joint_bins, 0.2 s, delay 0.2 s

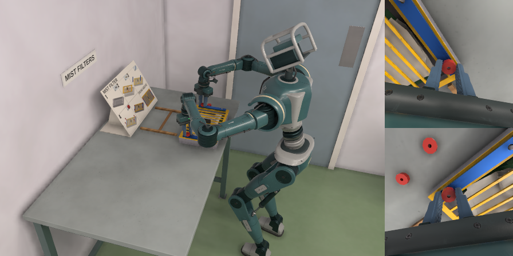R joints 89 12 -89 75 -91 90 164, 514 -14 67, 1 0 -100, -98 20 -1, 25. L joints 80 63 -79 109 -93 95 -165, 430 298 68, -1 1 -100, 50 86 0, 26. Torso joints 363. Base. Camera -370 1617 1171, 41 -71 -57, -86 -52 2

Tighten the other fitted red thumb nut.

128 128 128 128 128 128 128 93 128 128 128 128 128 128 128 94 128 128 128 128
